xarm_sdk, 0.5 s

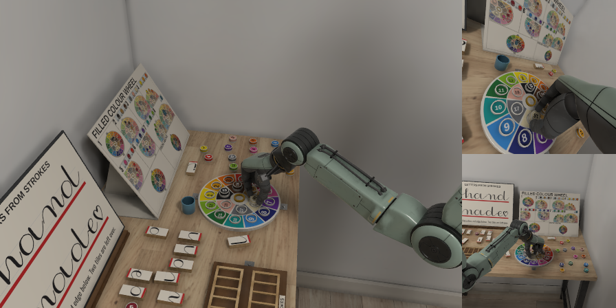R 543 -304 42, 0 0 -100, 71 -70 0, 10, tips 20 35 149, 21 74 150, 8 53 76, -13 51 67. Base. Camera 475 568 815, 13 -80 -59, -99 -17 2
arm.set_servo_cartesian([543.3, -304.0, 41.9, 179.8, -0.1, 45.3])
arm.set_gripper_position(72)
arm.move_thumb(19.6, 34.7, 148.8)
arm.move_index(21.2, 73.9, 150.2)
arm.move_middle(8.2, 53.4, 75.8)
arm.move_ring(-13.3, 51.3, 67.3)
base.move(0.0, 0.0, 0.0)

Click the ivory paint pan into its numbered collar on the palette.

arm.set_servo_cartesian([543.3, -303.8, 35.9, 179.8, -0.1, 45.3])
arm.set_gripper_position(0)
arm.move_thumb(21.2, 48.6, 145.3)
arm.move_index(22.9, 62.1, 146.4)
arm.move_middle(8.2, 52.9, 76.3)
arm.move_ring(-13.3, 51.1, 67.6)
base.move(0.1, 0.0, 0.0)
